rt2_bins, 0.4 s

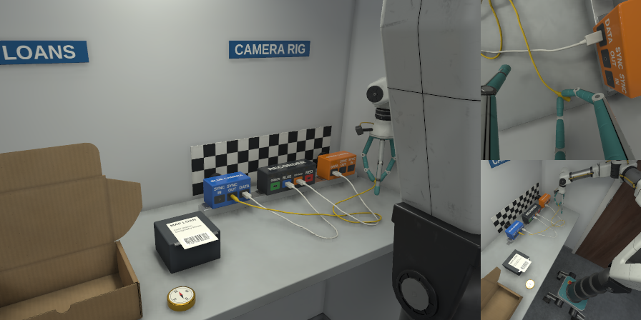R 585 -513 47, 3 -2 -100, 71 -70 4, 77, tips 0 -117 191, 7 4 199, -9 3 199. Base. Camera -184 349 481, 85 -41 -33, -43 -90 1

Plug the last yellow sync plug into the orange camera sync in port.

0 137 130 134 128 128 183 127 128 128 128 128 128 128 128 128 128 128 128 128
